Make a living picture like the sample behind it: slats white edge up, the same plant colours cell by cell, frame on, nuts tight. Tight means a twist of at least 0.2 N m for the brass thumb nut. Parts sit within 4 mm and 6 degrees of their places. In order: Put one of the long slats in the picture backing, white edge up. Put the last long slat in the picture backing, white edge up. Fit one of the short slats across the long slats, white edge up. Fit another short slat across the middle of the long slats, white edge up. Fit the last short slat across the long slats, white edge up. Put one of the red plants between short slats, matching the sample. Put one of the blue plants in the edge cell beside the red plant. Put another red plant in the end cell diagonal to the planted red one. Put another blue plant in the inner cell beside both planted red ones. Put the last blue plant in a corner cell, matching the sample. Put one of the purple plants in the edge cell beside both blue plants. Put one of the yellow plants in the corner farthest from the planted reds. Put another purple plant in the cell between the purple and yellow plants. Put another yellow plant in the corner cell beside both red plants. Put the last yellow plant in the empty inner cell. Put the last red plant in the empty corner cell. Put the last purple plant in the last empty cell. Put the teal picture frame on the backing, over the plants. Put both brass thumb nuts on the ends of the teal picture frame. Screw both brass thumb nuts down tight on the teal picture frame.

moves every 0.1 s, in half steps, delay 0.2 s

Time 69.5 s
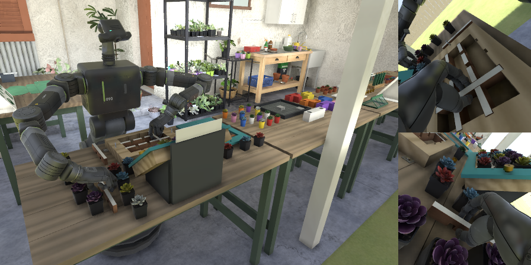C525 R413647443520597514579475556018t515530624i524563625m507563625r490540566l479539559e336594477 L443645553491599493581511557010t515468624i524443625m506443625r490457556l478458551e505589636

Rt500504500i500495500m500494500 L498456501500494500500t500502500i500498500m500498500
Rt500501500i499499500m499499500 L501428502500482500500t500505500i500493500m500493500r500501501l500501501e501464514
Rt500508498i499497499m499497498r500500499l500500499 L507416502502472499500i499493500m500492500r500501502
Rt501516494i498494497m499494496r500500497l500500498 L526424500502464499500t500502500m500494500r500502506l501502505
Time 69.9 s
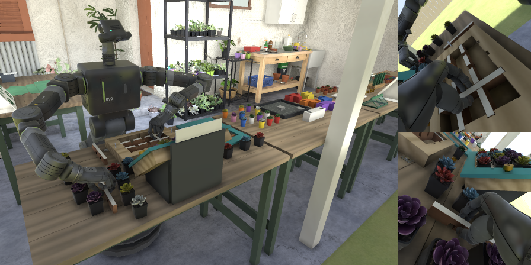C525 R413647443520597514580475555012t515532625i524559626m507559626r490540566l479539559e336594477 L443641553491599493580511559014t515470624i525441625m507441625r490457556l478458551e505588636

R500494503t502520493i498492497m500491496l501500497 L547446501502462499500r500501504l501501504
R500476503500498500500m500492496r500500497 L567462500502460499500r500501507l501501506
R500452503i499491497m499491496r500500497l501501497e493472495 L575472501503462498500
R498422504m499491496r500500497 L584478499503462498500r500501503l501501504
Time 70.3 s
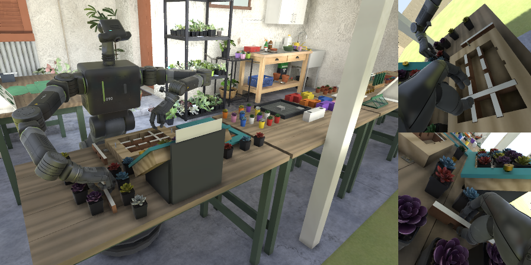C525 R413647443520597514580475555009t515534624i523559625m507558625r490540563l479539557e336593477 L449626553494599492562510577025t515474624i524434625m507434625r490459561l478460555e504580645

R498406514r500500497l500500498 L590484500502462499500r500500502l500500502
R497410544r500500497l500500498 L594486499502460499500l500500501
R495432581500498500500e431468504 L592488500503460498500r500500501
R492460606t501519493r500501497l500501498e422478508 L592486500503460498500
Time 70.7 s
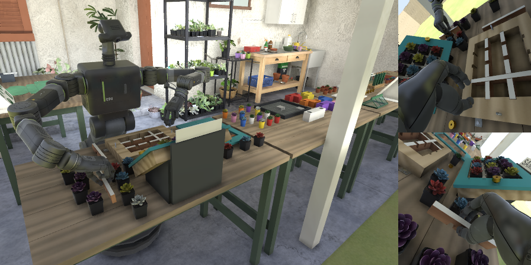C525 R413634444520597514579476556009t515534624i524558625m506558625r490540560l479540554e333587476 L465622553497600492542508590025t515473624i524434625m507433625r490460565l479461559e502579652

R493480613e432488511 L592486500502462499500
R494494617e439496513 L596488498503462500500
R495496619r499501499l500501499e449494513 L596488498504462499500
R495498619 L593488498503460498500
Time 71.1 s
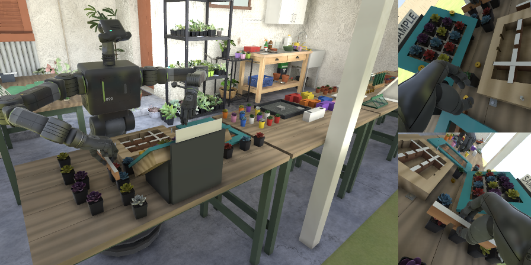C525 R412625463520597514579476557009t515534624i524558625m506558625r491541557l479540552e318582477 L484620553499600494516506599025t515473624i524434625m507433625r490460566l478461560e500578656

R494498617502498499500 L591486499502460499500
R497498618r500502499 L594486499502460499500
R503498616500498500500 L594486499503462500500
R513498615e507486497 L594486499503462500500
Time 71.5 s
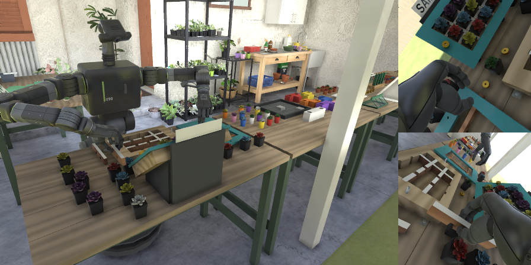C525 R411625486520597514579476557009t515534624i524558625m506558625r490542556l478541551e309581480 L503618552500600496488504599025t515473624i524434625m507433625r490460566l478461560e500578656

R521498613e527482492 L594488499503462500500e510490477
R530498612502498499500e546482487 L593488498503462500500
R539498607e566482483 L590486500503462500500
R548498605e589478483 L578488499502466499500
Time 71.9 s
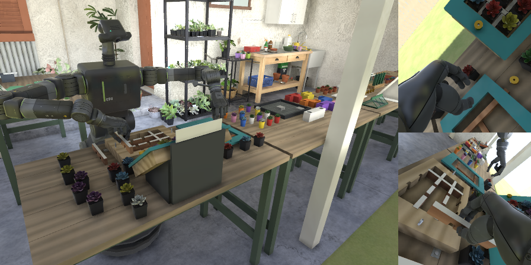C525 R413625510519597513578476558009t515534624i524558625m506558625r490543556l478541551e310579479 L523616552500600498462502593025t515473624i524434625m507433625r490460566l478461560e502577653

R553500601e601474486 L561492500502474499500
R557506600e613474491 L534494498502484499500
R552514591500498500500e610482497 L511494501
R537532565e585504501
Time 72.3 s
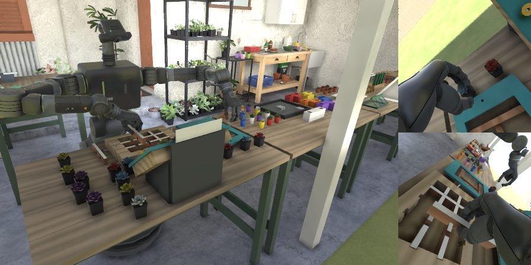C525 R425625533519597514578476558009t515534624i524558625m506558625r490543556l478541551e332573476 L541614552500600500440500580025t515473624i524434625m507433625r490460566l478461560e504576646

R517542530e544522501
R502534509e516522500
hold
hold
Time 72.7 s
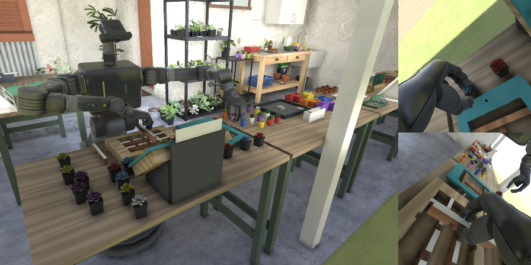C525 R432632545519597514577476559009t515534624i524558625m506558625r490543556l478541551e344575476 L541614552500600500439500580025t515473624i524434625m507433625r490460566l478461560e504576646

hold
hold
hold
hold
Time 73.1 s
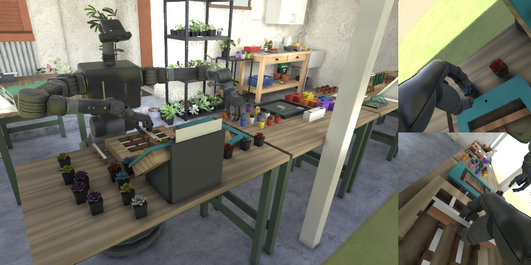C525 R431633545519597514577476559009t515534624i524558625m506558625r490543556l478541551e344575476 L541614552500600500439500580025t515473624i524434625m507433625r490460566l478461560e504576646

R496498498 L494496499
hold
hold
hold
R493502503507500492500
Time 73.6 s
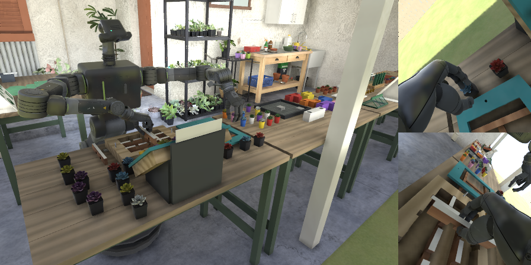C525 R431633544519597514577476559009t515534624i524558625m506558625r490543556l478541551e344575476 L541614552500600500439500580025t515473624i524434625m507433625r490460566l478461560e504576646

R488506507512498486500
R483510511513498482500
R485508510513498482500
R491508507
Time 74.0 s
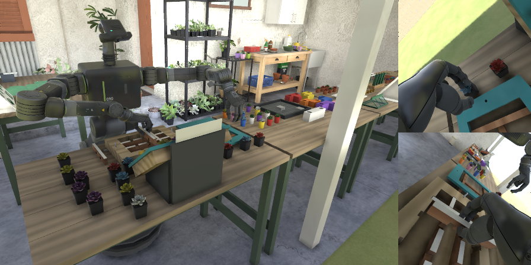C525 R431633545524595518576470558009t515534624i524558625m506558625r490543556l478541551e341578475 L541614552500600500439500580025t515473624i524434625m507433625r490460566l478461560e504576646

R495508504
R498508501
R497510500
R492508496
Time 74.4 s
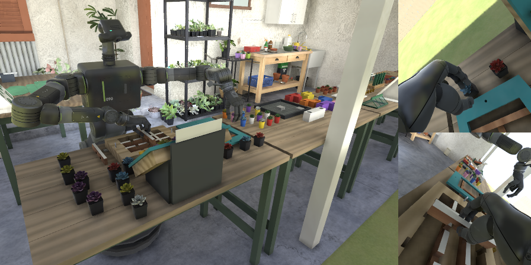C525 R429636547531592524572461557009t515534624i524558625m506558625r490543556l478541551e336584475 L541614552500600500439500580025t515473624i524434625m507433625r490460566l478461560e504576646

R488504494
R487504493
R489504493
R496504498493500511500
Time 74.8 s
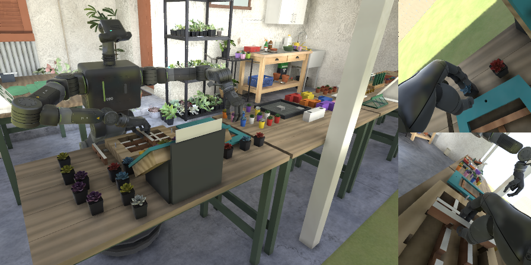C525 R428637546531592524572461557009t515534624i524558625m506558625r490543556l478541551e335584475 L541614552500600500439500580025t515473624i524434625m507433625r490460566l478461560e504576646

R504502505483500521500
R508502507478500527500
R508502507480500526500
R504500505485500517500
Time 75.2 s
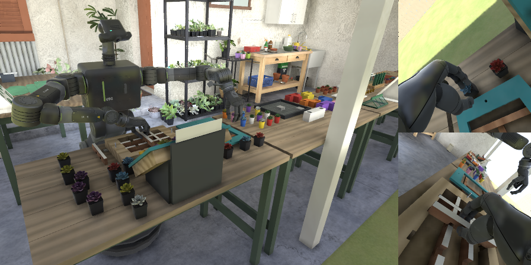C525 R428638546523596518575471559009t515534624i524558625m506558625r490543556l478541551e341581476 L541614552500600500439500580025t515473624i524434625m507433625r490460566l478461560e504576646

R500498503
hold
hold
hold
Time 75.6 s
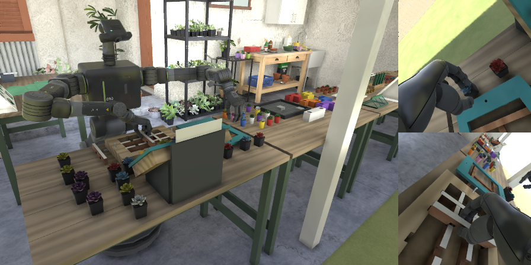C525 R429639546513599510578484561009t515534624i524558625m506558625r490543556l478541551e347578476 L541614552500600500439500580025t515473624i524434625m507433625r490460566l478461560e504576646

hold
hold
R497498502
hold
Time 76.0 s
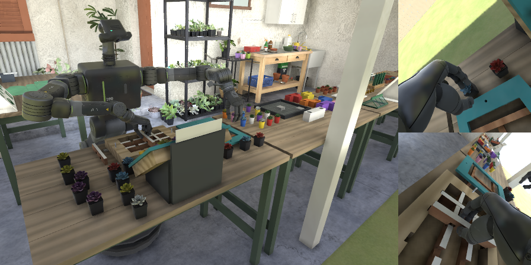C525 R429639546513599510578484561009t515534624i524558625m506558625r490543556l478541551e347578476 L541614552500600500439500580025t515473624i524434625m507433625r490460566l478461560e504576646

hold
hold
R499508498503500498500
R498516497503500495500
R493516498503500495500
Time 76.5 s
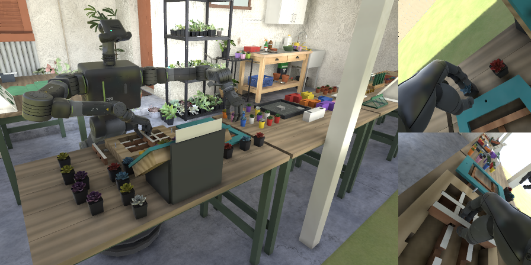C525 R429639547513599510578484561009t515534624i524558625m506558625r490543556l478541551e347578476 L541614552500600500439500580025t515473624i524434625m507433625r490460566l478461560e504576646

R494506502500500500500
R501504507492500512500
R507504512483500524500
R507506509485500520500
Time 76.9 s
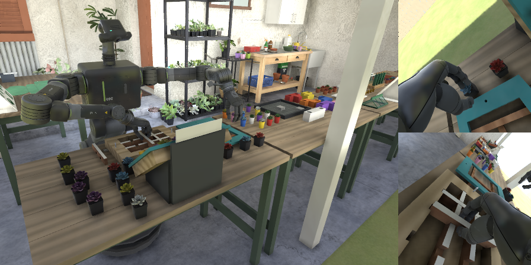C525 R429641547515598511577482561009t515534624i524558625m506558625r490543556l478541551e345581476 L541614552500600500439500580025t515473624i524434625m507433625r490460566l478461560e504576646

R504508502493500508500t501519493m500493497
R495508497505500493500t501521493i499495499m500496498e485512497
R489510493510500484500e460526491
R489510496509500485500e465524495
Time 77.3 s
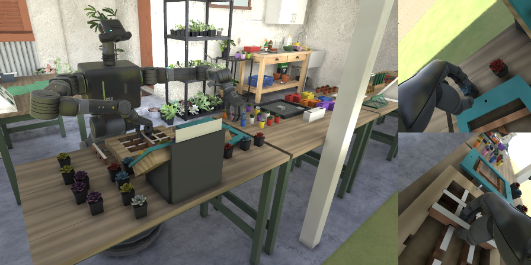C525 R430641547505600505579493561009t515531625i523555624m506555624r490543556l478541551e354577477 L541614552500600500439500580025t515473624i524434625m507433625r490460566l478461560e504576646

R493510498
R497510500500500500500
hold
hold
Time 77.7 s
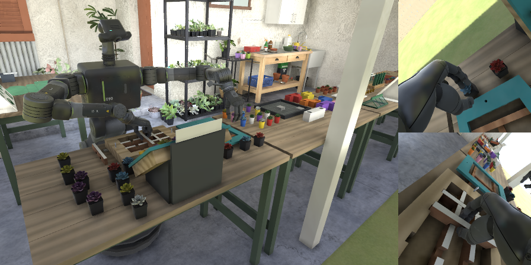C525 R429641547514599510578483561009t515533624i523557625m507557625r490543556l478541551e347579476 L541613552500600500439500580025t515473624i524434625m507433625r490460566l478461560e504576646

R497500500
R497494500
R498492501
R496494501i499492497m499492497
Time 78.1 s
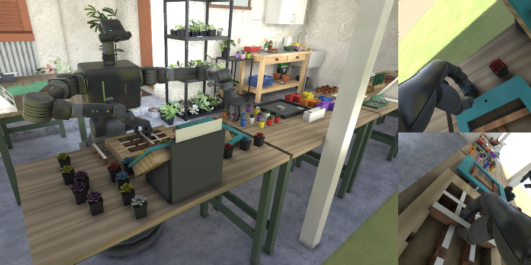C525 R429641547513599510578484561009t515533624i523557625m507558625r490543556l478541551e347579476 L541614552500600500439500580025t515473624i524434625m507433625r490460566l478461560e504576646

R493500501502500496500
R492506499503500495500
R495506497503500495500
R499504496500500500500 L497498500
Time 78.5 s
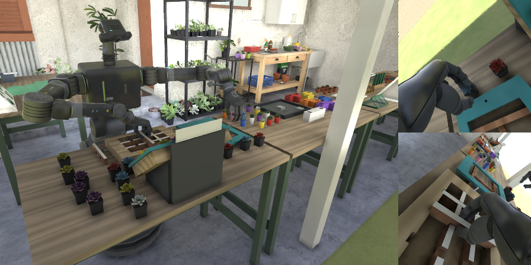C525 R429641547515598511578482560009t515534624i524558625m506558626r490543556l478541551e346580476 L541614552500600500439500580025t515473624i524434625m507433625r490460566l478461560e504576646

R506504501492500512500
R513504507482500522500
R510506510485500520500
R501508507493500508500
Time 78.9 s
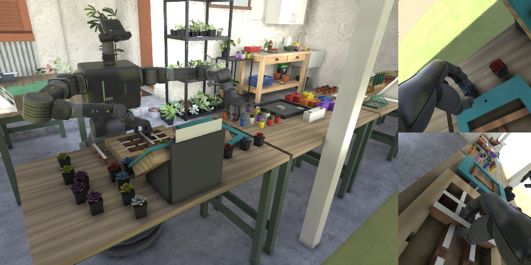C525 R429641547511599509578486561009t515534624i524557625m506558626r490543556l478541551e347579476 L541613552500600500439500580025t515473624i524434625m507433625r490460566l478461560e504576646

R493510498505500493500i499496499m500496498
R489510493510500484500
R489510493509500485500
Rt502522493i498494498
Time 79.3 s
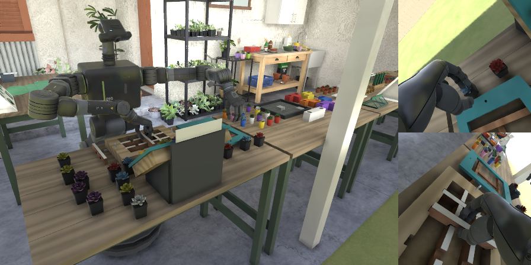C525 R429641547508599507579489561009t514532625i524556625m506556625r490543556l478541551e352577477 L541614552500600500439500580025t515473624i524434625m507433625r490460566l478461560e504576646

hold
hold
R499502498t501519493i499492497m499493497
R499494498
R500492500
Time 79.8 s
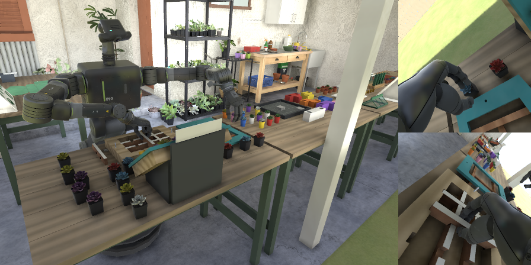C525 R429641547514599510578483561009t515533625i523557625m506557625r490543556l478541551e347580476 L541614552500600500439500580025t515473624i524434625m507433625r490460566l478461560e504576646

R497494500
R495500497502500496500
R495506494503500495500
R493508498
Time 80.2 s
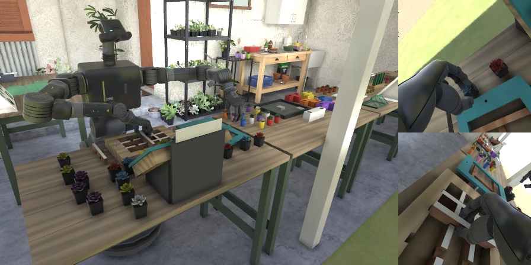C525 R429640547513599510578484560009t515534624i524558625m506558626r490543556l478541551e347579476 L541614552500600500439500580025t515473624i524434625m507433625r490460566l478461560e504576646

R493506503500500500500
R500504510492500512500
R508504514485500522500
R512506508485498520500e563468511
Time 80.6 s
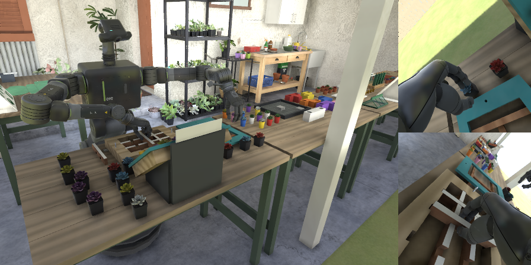C525 R429641547515598511578481560009t515534624i524558625m506558626r490543556l478541551e347580476 L541614552500600500439500580025t515473624i524434625m507433625r490460566l478461560e504576646

R508508501493498508500
R498510494504500492500i499496499m500496498
R489510493510500484500
R489510493510500487500
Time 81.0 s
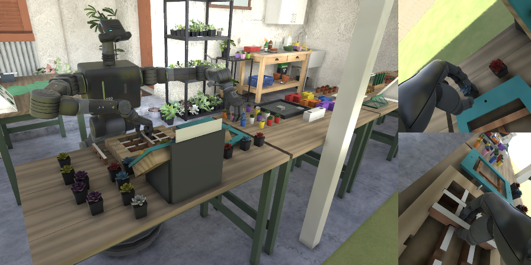C525 R430641548505600504578493562009t515531625i523555624m506555625r490543556l478541551e354576477 L541614552500600500440500580025t515473624i524434625m507433625r490460566l478461560e504576646

R493510498503500495500t502522493i499494498
hold
Rt501520493i498492497m500493497
hold
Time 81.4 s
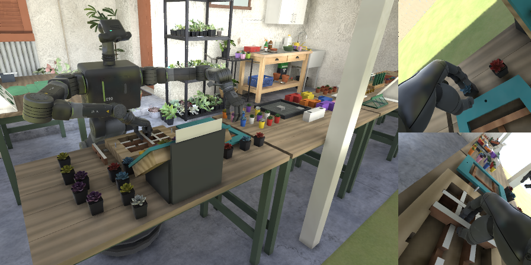C525 R429641547513599510578483561009t515533624i524557625m506557625r490543556l478541551e347580476 L541614552500600500439500580025t515473624i524434625m507433625r490460566l478461560e504576646

R497506500t501516495i499494498m500495498
R497502500t501514496i500495499m500496499
R500498497t501512496i500496499m500497499
R502498496t500510497i499496499
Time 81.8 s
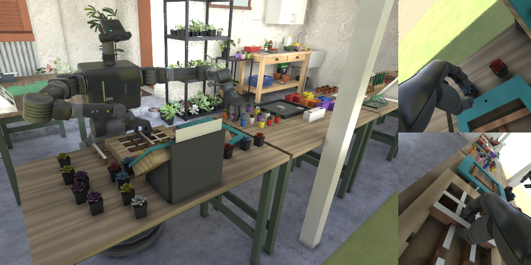C525 R429641547513599510578483561009t515533624i523557625m506557625r490543556l478541551e347580476 L541614552500600500439500580025t515473624i524434625m507433625r490460566l478461560e504576646

R504500492t500509497i499496499
R505500491i499496499m500497499
R507500487t499508498i499497499r500499501
R509500485l500500501
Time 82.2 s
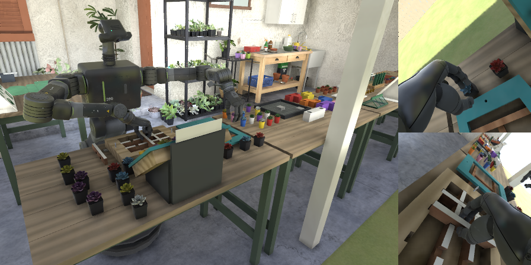C525 R429641546513599510578484561010t515533624i524558625m506558626r490543556l478541551e348579476 L541614552500600500439500580025t515473624i524434625m507433625r490460566l478461560e504576646

R508498488t498507498
Rr500500501
Rl501500501
Rr500500501
